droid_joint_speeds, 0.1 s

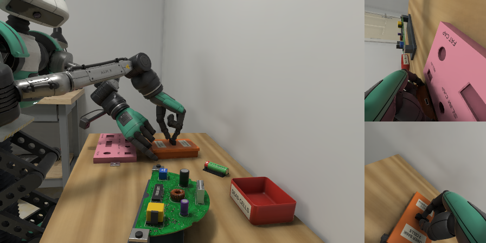R joints 73 67 -55 115 59 -71 38, 559 -245 857, -1 0 -100, 99 14 -1, 0, tips 15 44 122, 16 64 125, 7 44 65, -10 41 58, -22 41 53. L joints 89 -6 -92 86 27 -59 10, 503 -258 811, 66 9 -74, -13 99 0, 57, tips 13 4 125, 13 -91 126, 6 -45 63, -10 -43 56, -22 -41 51. Torso joints 151. Base. Camera 437 -944 1071, 22 95 -23, 98 -21 6

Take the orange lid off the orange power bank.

[0.00, 0.02, 0.01, 0.02, 0.00, 0.00, 0.01, 1.00, 0.005, 0.054, -0.024, 0.010, -0.058, -0.024, 0.000, -0.001, -0.009, 0.001, 0.010, 0.000, 0.000, 0.000, 0.000, 0.00, 0.00, 0.00, 0.01, -0.01, -0.01, 0.01, 0.57, 0.000, 0.000, 0.000, 0.000, 0.000, 0.000, 0.000, 0.000, 0.000, 0.000, 0.000, 0.000, 0.000, 0.000, 0.000, 0.000, 0.000, 0.000, 0.00]
